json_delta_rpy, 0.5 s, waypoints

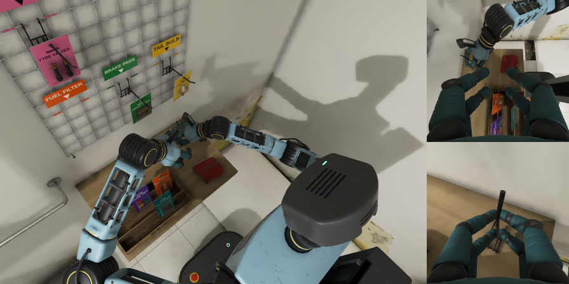R 588 -99 853, 64 32 -70, 41 -91 -5, 0, tips 19 -6 131, 19 7 130, -19 8 131, -19 -7 131. L 442 13 1066, 6 -63 -78, -100 -2 -6, 25, tips 19 21 131, 19 -21 131, -19 -21 131, -19 21 131. Base. Camera 148 285 1818, 29 -42 -86, -66 -73 14

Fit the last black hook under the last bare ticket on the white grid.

{"right": {"thumb": {"thumb_x": 0.0, "thumb_y": 2.6, "thumb_z": -0.8}, "index": {"index_x": 0.0, "index_y": -4.0, "index_z": -1.1}, "middle": {"middle_x": 0.0, "middle_y": -6.0, "middle_z": -2.4}, "ring": {"ring_x": 0.0, "ring_y": 6.8, "ring_z": -2.7}}, "left": {"position": {"x": 25.9, "y": 68.3, "z": -91.5}, "rotation": {"roll": 3.3, "pitch": -1.9, "yaw": -0.9}, "index": {"index_x": 0.0, "index_y": 0.1, "index_z": 0.7}, "middle": {"middle_x": 0.0, "middle_y": 0.1, "middle_z": 0.6}, "ring": {"ring_x": 0.0, "ring_y": 0.1, "ring_z": -0.1}}, "base": {"forward": -0.2, "left": 0.2, "turn_left": 0.0}}
